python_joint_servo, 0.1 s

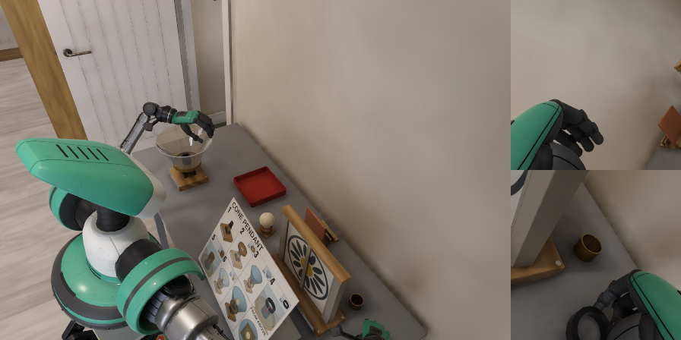R joints 61 87 -79 76 127 -38 -55, 461 -553 37, 1 0 -100, 93 36 1, 32, tips 15 14 124, 16 77 125, 6 44 69, -10 40 61, -21 40 55. L joints 30 44 13 106 99 -75 -36, 508 263 338, 37 -51 -77, -45 63 -63, 35, tips 15 -22 124, 21 -72 125, 4 -72 125, -12 -72 121, -28 -75 109. Torso joints 264. Base. Camera -108 -649 1141, 52 54 -66, 73 -68 2
right.servo_j([1.059, 1.520, -1.382, 1.324, 2.224, -0.658, -0.954])
right.gripper.move(0.032)
right.move_thumb(0.015, 0.014, 0.124)
right.move_index(0.016, 0.077, 0.125)
right.move_middle(0.006, 0.044, 0.069)
right.move_ring(-0.010, 0.040, 0.061)
right.move_little(-0.021, 0.040, 0.055)
left.servo_j([0.532, 0.763, 0.221, 1.842, 1.734, -1.306, -0.622])
left.gripper.move(0.035)
left.move_thumb(0.015, -0.022, 0.124)
left.move_index(0.021, -0.072, 0.125)
left.move_middle(0.004, -0.072, 0.125)
left.move_ring(-0.012, -0.072, 0.121)
left.move_little(-0.028, -0.075, 0.109)
torso.move(0.264)
base.move(0.000, 0.000, 0.000)

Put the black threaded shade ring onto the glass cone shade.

right.servo_j([1.113, 1.571, -1.320, 1.385, 2.123, -0.748, -0.838])
right.gripper.move(0.017)
right.move_thumb(0.016, 0.033, 0.121)
right.move_index(0.017, 0.060, 0.122)
right.move_middle(0.006, 0.044, 0.066)
right.move_ring(-0.010, 0.040, 0.058)
right.move_little(-0.021, 0.040, 0.053)
left.move_thumb(0.015, -0.021, 0.124)
